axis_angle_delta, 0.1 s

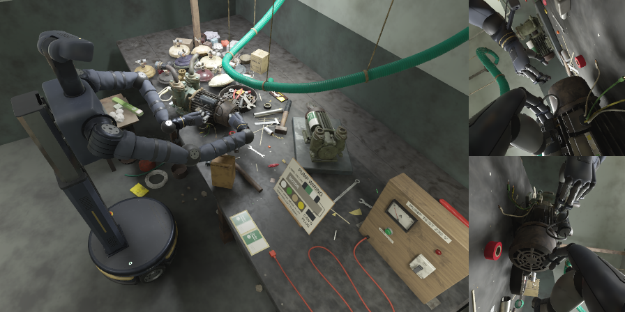R 740 -105 882, 74 49 -46, -43 87 25, 56, tips 15 11 124, 24 82 126, 7 82 125, -10 41 66, -22 39 60. L 594 34 900, 80 57 -16, -59 80 -12, 16, tips 17 -30 124, 22 -61 125, 6 -62 125, -10 -43 56, -22 -42 51. Base. Camera 34 -1117 1932, 37 57 -73, 83 -55 0

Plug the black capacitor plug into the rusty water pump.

right position: 0.0 0.0 0.0; gripper: 5.7; thumb: 0.0 0.0 0.0; index: 0.1 0.1 0.0; middle: 0.0 0.0 0.0; ring: 0.0 0.0 0.0; little: 0.0 0.1 0.0
left position: 0.1 0.2 0.1; rotation: 0.62 0.14 -0.77 1.6; gripper: 0.1; thumb: 0.1 -3.5 -1.6; index: -0.1 1.8 -0.8; middle: 0.0 1.5 -0.8; ring: 0.0 0.0 0.0; little: 0.0 0.0 0.0
